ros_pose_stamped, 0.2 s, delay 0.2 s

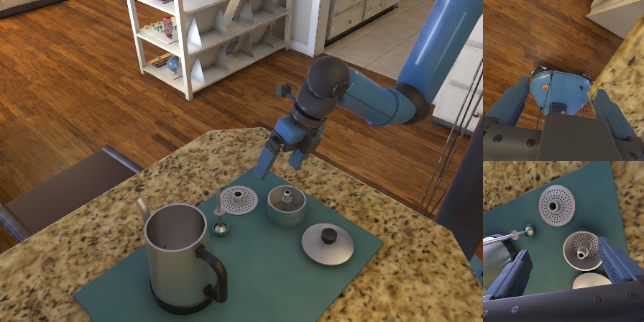R 470 -463 1060, 17 -31 -94, -89 36 -28, 94. L 528 62 982, 0 0 -100, 0 -100 0, 94. Base. Camera 1061 -221 1629, -66 -37 -66, -48 88 -1
right_pose: {position: {x: 0.4702, y: -0.4630, z: 1.0596}, orientation: {x: 0.539, y: -0.823, z: 0.178, w: 0.012}}
right_gripper: {position: 0.0940}
left_pose: {position: {x: 0.5276, y: 0.0616, z: 0.9818}, orientation: {x: -1.000, y: 0.000, z: 0.000, w: 0.000}}
left_gripper: {position: 0.0940}
base: {forward: 0.0000, left: 0.0000, turn_left: 0.000}

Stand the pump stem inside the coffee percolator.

right_pose: {position: {x: 0.4966, y: -0.4821, z: 1.0745}, orientation: {x: 0.624, y: -0.752, z: 0.210, w: 0.032}}
right_gripper: {position: 0.0456}
left_pose: {position: {x: 0.5284, y: 0.0618, z: 0.9814}, orientation: {x: -1.000, y: 0.000, z: 0.000, w: 0.000}}
base: {forward: 0.0002, left: 0.0001, turn_left: 0.000}
